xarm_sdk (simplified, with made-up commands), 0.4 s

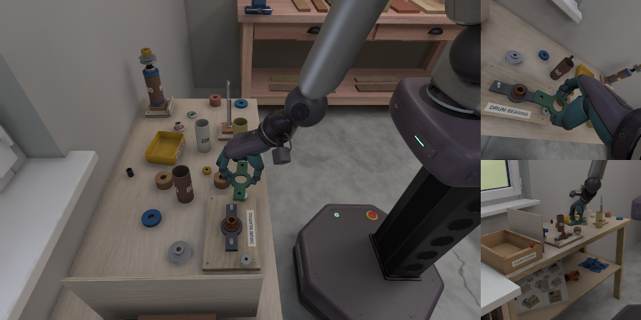R 504 69 94, 0 0 -100, 98 -21 0, 43, tips 16 16 124, 24 74 126, 6 75 125, -10 42 57, -22 42 51. Base. Camera 506 493 572, 0 -71 -70, -100 -1 2
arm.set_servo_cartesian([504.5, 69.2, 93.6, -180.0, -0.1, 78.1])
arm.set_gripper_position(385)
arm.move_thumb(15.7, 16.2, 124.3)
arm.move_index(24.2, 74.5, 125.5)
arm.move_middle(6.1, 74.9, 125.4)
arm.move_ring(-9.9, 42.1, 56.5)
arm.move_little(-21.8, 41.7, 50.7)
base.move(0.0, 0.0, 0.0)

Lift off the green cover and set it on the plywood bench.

arm.set_servo_cartesian([485.0, -25.0, 58.3, -180.0, 0.0, 72.4])
arm.set_gripper_position(254)
arm.move_thumb(16.8, 39.1, 119.4)
arm.move_index(22.9, 63.2, 123.5)
arm.move_middle(5.5, 63.6, 122.1)
arm.move_ring(-10.7, 42.7, 55.8)
arm.move_little(-21.4, 41.8, 50.5)
base.move(0.1, -0.1, 0.0)
